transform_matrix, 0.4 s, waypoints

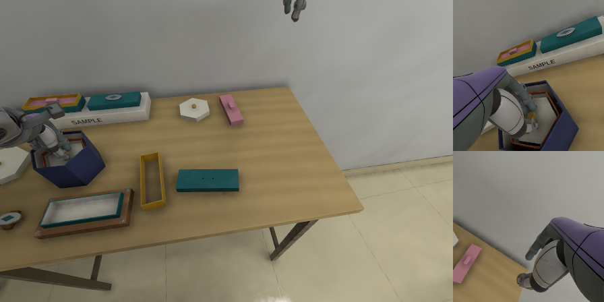R 618 -222 1153, 1 0 -100, 100 0 1, 15, tips 15 26 124, 15 67 125, 6 44 74, -10 40 66. L 513 320 925, 2 0 -100, -88 -48 -2, 13, tips 14 -32 124, 23 -59 125, 6 -60 125, -10 -43 56. Base. Camera 169 -12 1283, 62 -10 -78, -16 -99 0
right matrix: -0.001 1.000 0.008 0.618 1.000 0.001 -0.004 -0.222 -0.004 0.008 -1.000 1.153; gripper: 0.015; thumb: 0.015 0.026 0.124; index: 0.015 0.067 0.125; middle: 0.006 0.044 0.074; ring: -0.010 0.040 0.066
left matrix: 0.477 -0.879 0.021 0.513 -0.879 -0.477 -0.004 0.320 0.013 -0.017 -1.000 0.925; gripper: 0.013; thumb: 0.014 -0.032 0.124; index: 0.023 -0.059 0.125; middle: 0.006 -0.060 0.125; ring: -0.010 -0.043 0.056
base: 0.000 0.000 0.000

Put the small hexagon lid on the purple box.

right matrix: -0.001 1.000 0.008 0.618 1.000 0.002 -0.004 -0.222 -0.004 0.008 -1.000 1.153; index: 0.015 0.068 0.125
left matrix: 0.477 -0.879 0.021 0.514 -0.879 -0.477 -0.003 0.320 0.013 -0.017 -1.000 0.940; gripper: 0.031; thumb: 0.015 -0.024 0.125; index: 0.023 -0.068 0.125; middle: 0.006 -0.067 0.125; ring: -0.010 -0.040 0.065
